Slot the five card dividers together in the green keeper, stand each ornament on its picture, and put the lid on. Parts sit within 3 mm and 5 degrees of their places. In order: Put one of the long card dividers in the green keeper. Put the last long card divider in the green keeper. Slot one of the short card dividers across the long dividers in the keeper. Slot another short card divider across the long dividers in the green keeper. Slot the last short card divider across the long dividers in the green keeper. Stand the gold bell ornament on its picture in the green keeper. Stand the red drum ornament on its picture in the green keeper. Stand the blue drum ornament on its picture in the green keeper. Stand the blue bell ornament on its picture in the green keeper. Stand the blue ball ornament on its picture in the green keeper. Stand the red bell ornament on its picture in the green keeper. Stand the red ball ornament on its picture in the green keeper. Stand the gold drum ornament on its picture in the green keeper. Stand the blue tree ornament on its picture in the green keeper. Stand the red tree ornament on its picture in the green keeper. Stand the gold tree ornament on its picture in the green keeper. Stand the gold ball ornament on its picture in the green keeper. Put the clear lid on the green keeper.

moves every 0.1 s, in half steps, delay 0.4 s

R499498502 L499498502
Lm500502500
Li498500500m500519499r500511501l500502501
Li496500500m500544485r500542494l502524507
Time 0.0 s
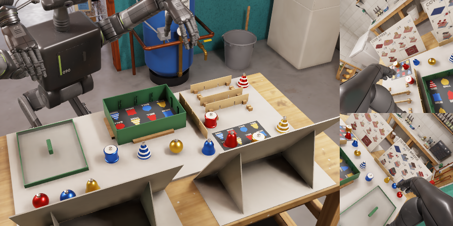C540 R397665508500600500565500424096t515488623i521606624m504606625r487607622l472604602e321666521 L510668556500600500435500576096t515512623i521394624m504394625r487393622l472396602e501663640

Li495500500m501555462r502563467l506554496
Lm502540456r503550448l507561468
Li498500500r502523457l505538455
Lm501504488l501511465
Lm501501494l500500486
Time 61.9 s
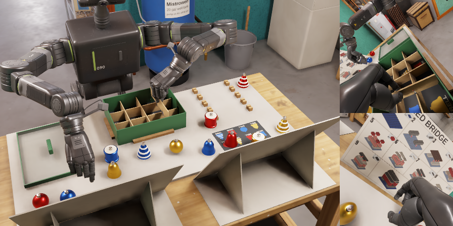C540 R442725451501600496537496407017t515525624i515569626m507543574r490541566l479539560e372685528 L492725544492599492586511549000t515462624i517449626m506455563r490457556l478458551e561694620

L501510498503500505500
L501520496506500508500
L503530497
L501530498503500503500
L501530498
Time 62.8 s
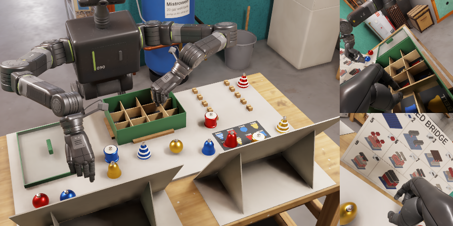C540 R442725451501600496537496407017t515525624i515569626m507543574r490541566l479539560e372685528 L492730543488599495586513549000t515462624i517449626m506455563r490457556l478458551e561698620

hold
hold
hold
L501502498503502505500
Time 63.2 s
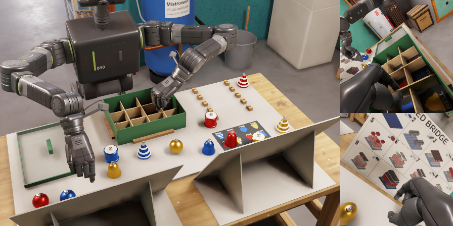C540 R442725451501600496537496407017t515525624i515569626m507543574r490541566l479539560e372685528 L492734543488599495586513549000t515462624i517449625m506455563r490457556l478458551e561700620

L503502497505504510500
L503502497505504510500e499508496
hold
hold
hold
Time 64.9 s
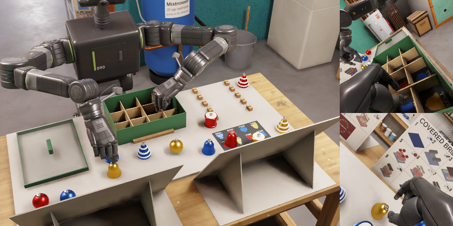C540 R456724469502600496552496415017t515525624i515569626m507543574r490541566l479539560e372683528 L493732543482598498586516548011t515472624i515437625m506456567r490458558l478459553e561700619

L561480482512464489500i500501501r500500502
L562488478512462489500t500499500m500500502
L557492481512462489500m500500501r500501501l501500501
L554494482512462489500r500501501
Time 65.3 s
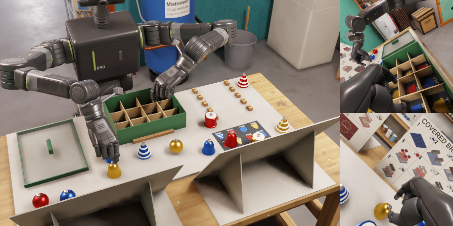C540 R456725469503600496553495415017t515525624i515569626m507543574r490541566l479539560e372683528 L497720542485599500581512557030t515485624i515422625m506457571r490458563l478460558e560694620

L552496482512462489500
L552496482512462489500
L552498482512462489500r500500501e489472494
L554498482512462489500e489474490
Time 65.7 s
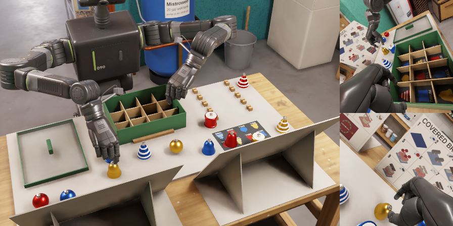C540 R456725469502600496553496415017t515525624i515569626m507543574r490541566l479539560e372683528 L509718538491599506565501576029t515484624i515422625m506457574r490459565l479461559e560690621

L554500482512462489500
L554502482512462489500
L557506481513464487500
L559508482513464487500
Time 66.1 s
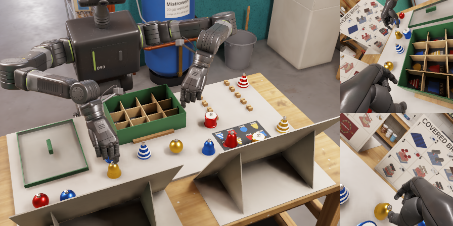C540 R456725469502600496553496415017t515525624i515569626m507543574r490541566l479539560e372683528 L520718534495599513542490590029t515484624i515422625m506456574r490460566l479461559e559686621

L554514482512466489500
L547518484509470492500
L530522491506478494500
L514522496504488495500
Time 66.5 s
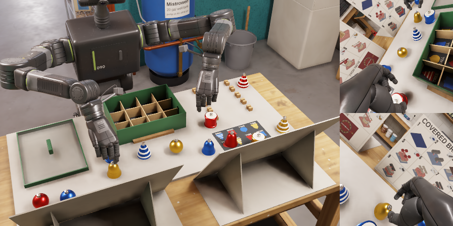C540 R456725469502600496553496415017t515525624i515569626m507543574r490541566l479539560e372683528 L532719530499598521517480596029t515484624i515422625m506456574r490460566l479461559e557682618

L502514501
hold
L499498502
hold
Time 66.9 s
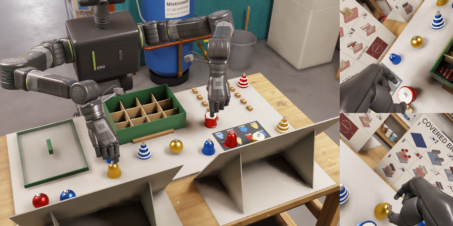C540 R456725469502600496553496415017t515525624i515569626m507543574r490541566l479539560e372683528 L540723528499596526498474596029t515484624i515422625m506456574r490460566l479461559e555682615

hold
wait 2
R496498501
hold
hold
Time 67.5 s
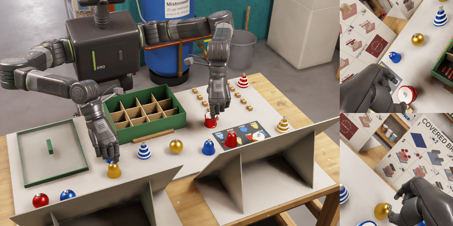C540 R456725469502600496553496415017t515525624i515569626m507543574r490541566l479539560e372683528 L541725527499596527497473596029t515484624i515422625m506456574r490460566l479461559e555682614

hold
R499512502t500502500i500496499
R499524502t500504501i500494500
R497528501t500504500 L497498501
R497518501t500504500i500495500
R497510501t500505500i501494500
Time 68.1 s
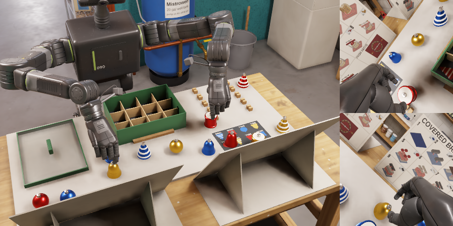C540 R456725469502600496553496415017t515525624i515569626m507543574r490541566l479539560e371683528 L541725527499596527497473596029t515484624i515422625m506456574r490460566l479461559e555682614

Ri501494500
R497500501t500504500i501494500
Rt500505500i500494500
Rt500505500i500494500
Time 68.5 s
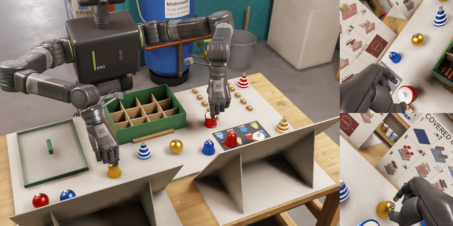C540 R456730469502600496553496415010t515529624i515563626m507543574r490541566l479539560e371685528 L541725527499596527497473596029t515484624i515422625m506456574r490460566l479461559e555682614

Rt500504499i500495498 L499498502500498500500
Rt501508497i502491496m500500497r500500497l500500497
R499498502t501509497i502491496l501500497
R499482502500498500500t501511497i502489497m500500497r500500497
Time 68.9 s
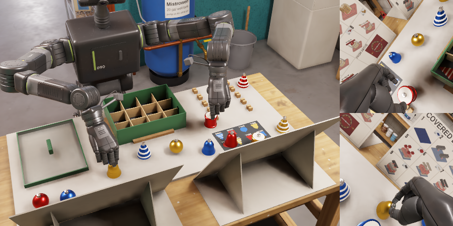C540 R456730469503600496553496415002t515533625i516557626m507543574r490541566l479539560e371686528 L541725527499596527497473596029t515484624i515422625m506456574r490460566l479461559e555682614

R499462504m500500497r500500497l501501497 L497496501
R502434513498494499500m500500497
R508416526498488499500m500500497r500500497l500500498e506462513
R518412548500484500500m500500497r500500497l500500498e508460513
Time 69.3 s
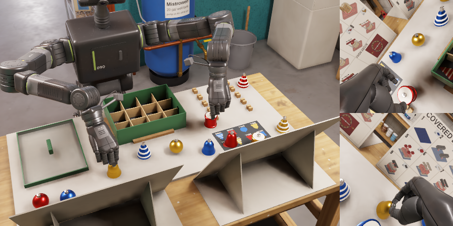C540 R456730469502600496553496415001t515534624i516556626m507544571r490540563l479539557e371685528 L541725527499596527496473596029t515484624i515422625m506456574r490460566l479461559e555683614

R528420568500484500500e508460515
R534444587501484503500m500500497r500501497l500501498
R539460599500482500500
R541480606500480500500
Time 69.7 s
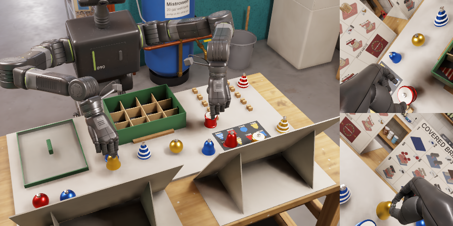C540 R457720471503600496556495417001t515534625i516556626m507544568r490540560l479540555e371681529 L541725527499596527496473596029t515484624i515422625m506456574r490460566l479461559e555682614

R541490606500480500500m500501498r499501499l500501499
R541496606500480500500
R541498606502480501500
R542500609502480501500
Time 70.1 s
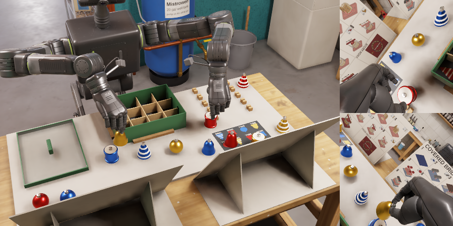C540 R463708487502600496565496424001t515534625i516556626m507544565r490541557l479541552e372674532 L541725527499596527496473596029t515484624i515422625m506456574r490460566l479461559e555682614

R541498606500480500500e527480509
R542498609501480498500
R542496609501480498500
R541498606502482501500
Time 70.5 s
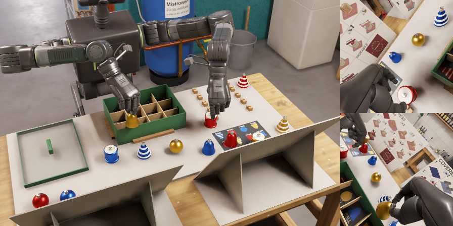C540 R472707507503600496575495434001t515534625i516556626m507545563r490542556l478542551e374671533 L541725527499596527496473596029t515484624i515422625m506456574r490460566l479461559e555682614

R541498604500482500500
R541500604500482500500
R541502606500482500500e553478520
R535504598502486501500 Le497494501
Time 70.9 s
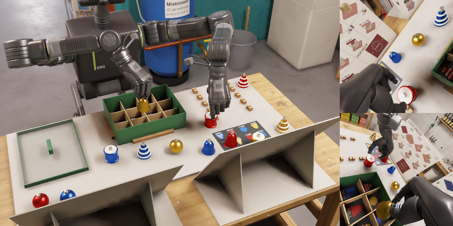C540 R482707531504600497584495446001t515534625i516556626m507545563r490542556l478542551e382666536 L541725527499596527496473596029t515484624i515422625m506456574r490460566l479461559e555682614

R531506586501488498500
R519510557501492498500
R510512533
R503508511502498501500
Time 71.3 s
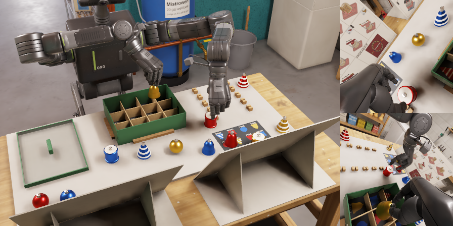C540 R489707549503600497589496455001t515534625i516556626m507545563r490542556l478542551e389663538 L541725527499596527496473596029t515484624i515422625m506456574r490460566l479461559e555682614

hold
Rt502510497i501489496r500501499
hold
hold
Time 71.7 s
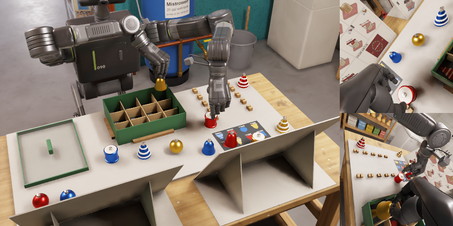C540 R494710562504600498592496460001t515534625i516556626m507545563r490542556l478542551e396661541 L541725527499596527496473596029t515484624i515422625m506456574r490460566l479461559e554681614

R498516499499500497500
R499536497499500496500
R497554497 L497498501
R496556499
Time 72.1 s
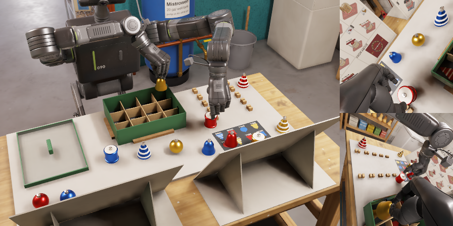C540 R494710562503600498592496461001t515534625i516555626m507545563r490543556l478542551e397661541 L541725527499596527496473596029t515484624i515422625m506456574r490460566l479461559e554681614

R497556501
R497548501
R497538501
R497528501
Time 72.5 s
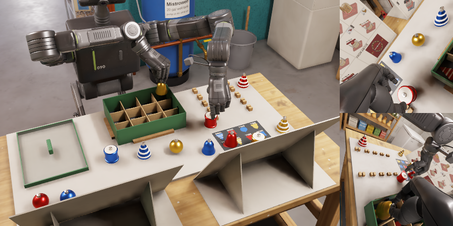C540 R495718561505600498592494461001t515534625i516555626m507545563r490543556l478542551e397665538 L541725527499596527496473596029t515484624i515422625m506456574r490460566l479461559e554682614

R497518501
R497514501
hold
hold
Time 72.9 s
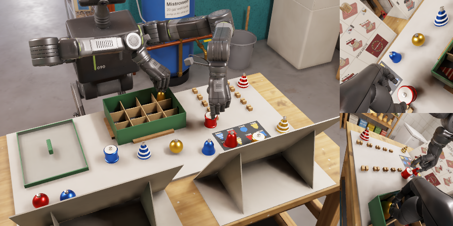C540 R495726561505600498592495461001t515534625i516555626m507545563r490543556l478542551e398668537 L541725527499596527496473596029t515484624i515422625m506456574r490460566l479461559e554682614

hold
R497502501t501505499i501495499e501496503 L497514501t500495500i500505500
Rt500499500i500499500 L500528500
Ri500501500 L499534502i500505500
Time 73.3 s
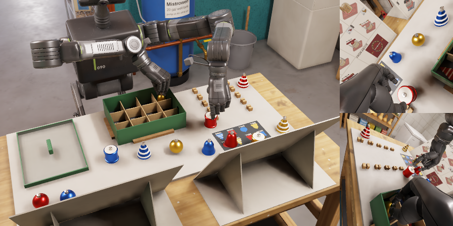C540 R495729561505600498592494461001t515534625i516555626m507545563r490543556l478542551e399669536 L541725527499596527496473596029t515484624i515422625m506456574r490460566l479461559e554681614

Rt500498500i500501500 L500526500t500497500i500505500
Rt500498500i500502500 L497514501t500497500i500505500
R496494501t500497500i499503500 L497506501t500497500i500505500
R496480501t501492500i499511499m500499504r500500503l500499501 Lt500496500i500505500
